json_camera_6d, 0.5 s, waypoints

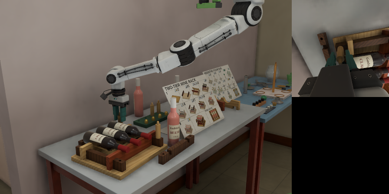R -130 106 1487, 3 96 27, 80 14 -58, 34. Base. Camera 619, -3 -96 -27
{"arm": {"position": [-0.130, 0.106, 1.487], "rotation": [0.601, -0.237, 0.764, 0.799, 0.143, -0.584], "gripper": 0.034}, "base": [0.000, 0.000, 0.000]}

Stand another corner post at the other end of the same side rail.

{"arm": {"position": [-0.133, 0.057, 1.473], "rotation": [0.594, -0.231, 0.770, 0.804, 0.146, -0.577], "gripper": 0.034}, "base": [0.000, 0.000, 0.000]}
